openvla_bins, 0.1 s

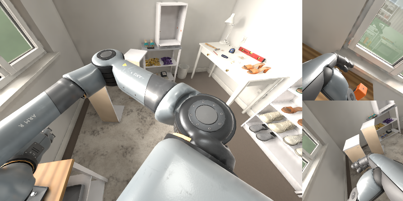R -428 144 349, -88 22 42, 23 -57 79, 96, tips 17 -11 122, 29 104 124, 6 105 125, -18 105 121. L -643 377 132, -46 -24 85, 79 -55 27, 96, tips 17 11 122, 29 -104 124, 6 -105 124, -18 -105 121. Base. Head -53 46. Camera 1464, 0 -69 -73

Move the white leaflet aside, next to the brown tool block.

128 128 128 128 128 128 254 128 128 128 128 128 128 128 128 128 128 128 128 128 128 128 128 128 128 255 128 128 128 128 128 128 128 128 128 128 128 128 128 128 141 128 128
